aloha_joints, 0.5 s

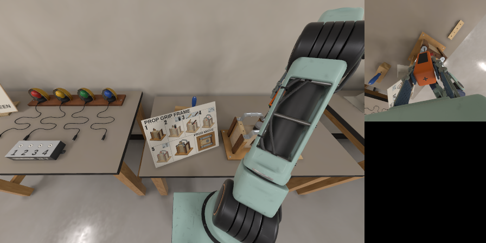R joints 28 40 -17 60 11 87 1, 493 -338 1097, -8 8 -99, -68 -73 -1, 41. Torso joints 369. Base. Head 0 50. Camera -4 136 1501, 64 0 -77, 0 -100 0
[0.487, 0.702, -0.289, 1.054, 0.194, 1.524, 0.010, 0.30, 0.369, 0.000, 0.000, 0.000, -0.001, 0.874]

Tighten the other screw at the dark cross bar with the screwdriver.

[0.489, 0.703, -0.286, 1.049, 0.191, 1.527, -0.001, 0.23, 0.369, 0.000, 0.000, 0.000, -0.001, 0.874]
